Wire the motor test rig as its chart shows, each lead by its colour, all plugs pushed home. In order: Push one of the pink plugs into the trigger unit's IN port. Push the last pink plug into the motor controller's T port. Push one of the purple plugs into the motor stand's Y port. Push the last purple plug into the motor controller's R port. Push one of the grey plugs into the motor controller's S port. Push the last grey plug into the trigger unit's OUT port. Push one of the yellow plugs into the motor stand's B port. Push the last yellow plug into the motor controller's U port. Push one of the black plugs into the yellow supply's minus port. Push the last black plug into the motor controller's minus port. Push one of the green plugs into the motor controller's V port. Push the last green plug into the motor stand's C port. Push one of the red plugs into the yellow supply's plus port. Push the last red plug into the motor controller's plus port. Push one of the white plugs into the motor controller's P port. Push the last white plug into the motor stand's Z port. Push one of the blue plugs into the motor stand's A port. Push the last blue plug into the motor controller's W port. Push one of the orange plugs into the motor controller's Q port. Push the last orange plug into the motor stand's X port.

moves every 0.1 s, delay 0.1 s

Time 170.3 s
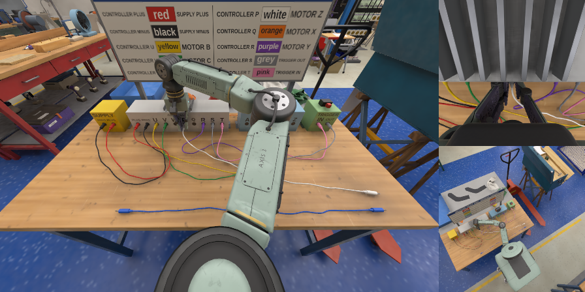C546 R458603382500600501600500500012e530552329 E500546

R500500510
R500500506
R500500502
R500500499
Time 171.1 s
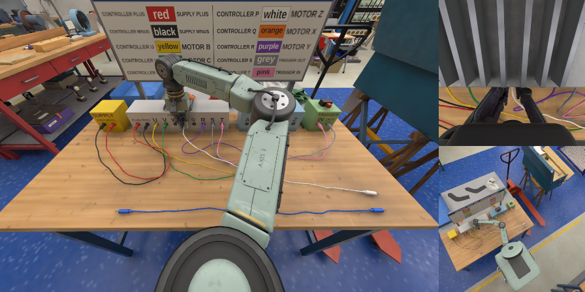C546 R458604383500600502600500500012e530552329 E500546

hold
hold
hold
hold
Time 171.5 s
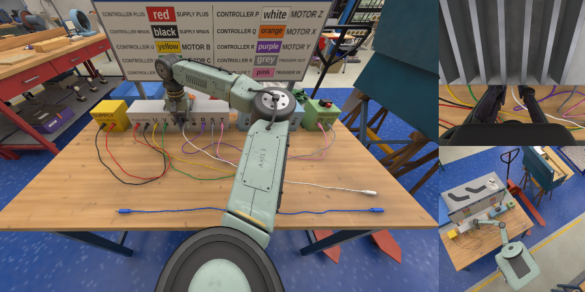C546 R458603383500600502600500500025e530552329 E500546

hold
R500499499
R500490497
R502480494
R512475487500504500500
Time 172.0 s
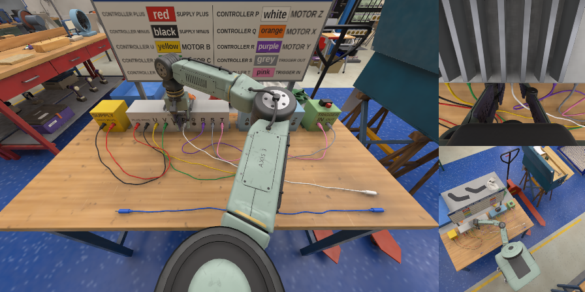C546 R458602383500600502600500500028e531551328 E500546

R523476480500508500500e523484483
R535482476500511500500e533485477
R542489475499513500500e539490473
R547494476499515500500e540493470
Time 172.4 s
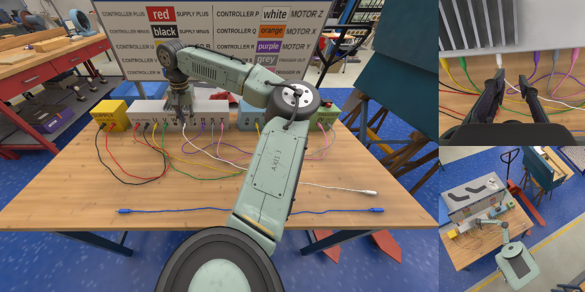C546 R467592375500600503599500490028e540545322 E500546

R548498478499515500500e538496469
R549500479499515500500e537498466
R549500479499514500500e535499464
R550500479499514500500e532500463
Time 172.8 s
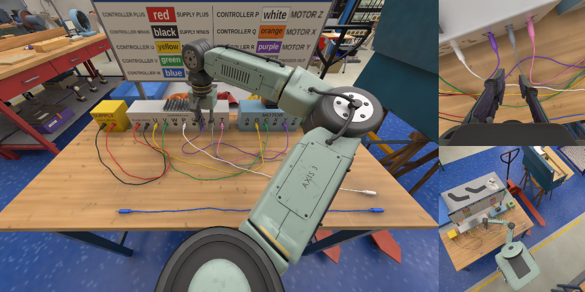C546 R488590365501600503595500468028e557543307 E500546

R550500479499515500500e530501461
R549501480499514500500e526502461
R549501480499514500500e524502459
R549500480499514499500
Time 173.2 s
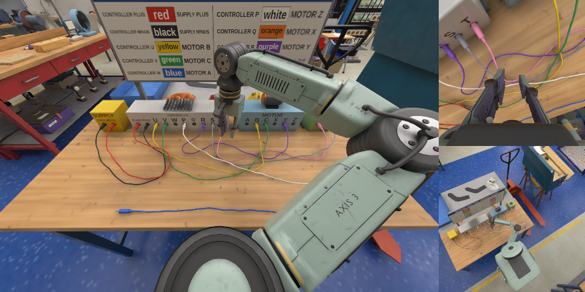C546 R510590356501600503586501448028e571543290 E500546

R549500480500515499500
R548500480500515500500
R549500480499514500500e512502459
R548500480499514499500
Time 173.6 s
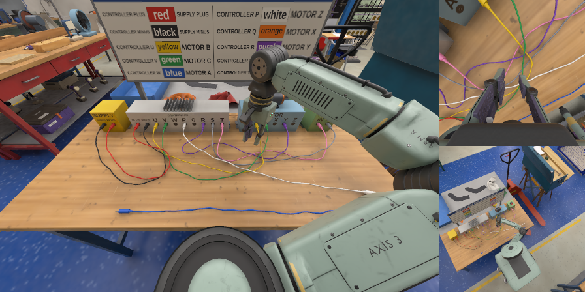C546 R532590347501600503572501430028e580546271 E500546

R547500480500514499500
R549500480500514500500
R549500479499514500500e503503466
R548500480499514500500e501501468
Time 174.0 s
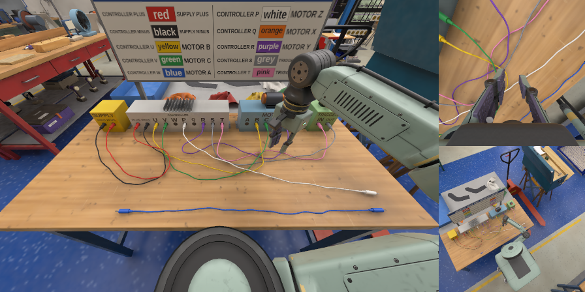C546 R553590338502600502555501417028e584548254 E500546

R547500481500514499500e501504471
R549500480500515499500e500504473
R549500479499514499500e498501476
R550500479499514499500e498502478
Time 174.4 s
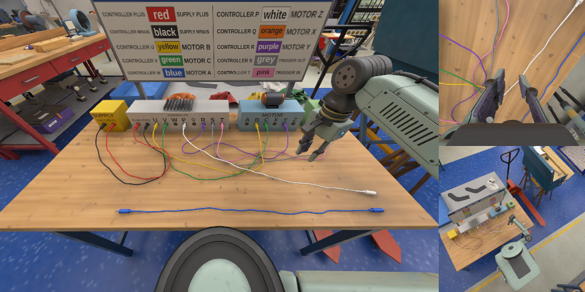C546 R574590329502600501536501407028e584549241 E500546

R549500480500514500500e498503481
R549500480500514500500e498502484
R548501480500515499500e498501488
R548504480500515499500e499503490
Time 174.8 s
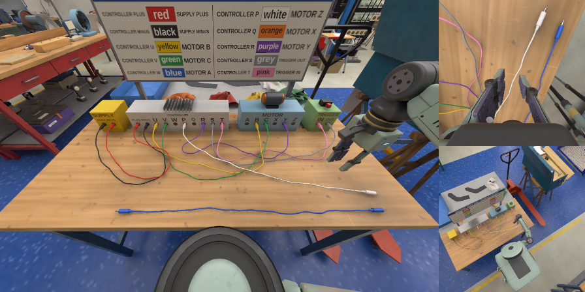C546 R596590320501600501515500401028e583550232 E500546

R547508480500514499500e501506494
R542514482500513499500e502508496
R534517486500512499500e501508495
R524515490500509499500
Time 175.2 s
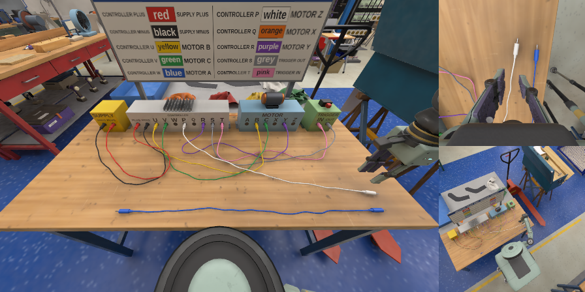C546 R616594311502600500493500400028e583553229 E500546

R516511494500505499500
R508507497500503499500
hold
hold
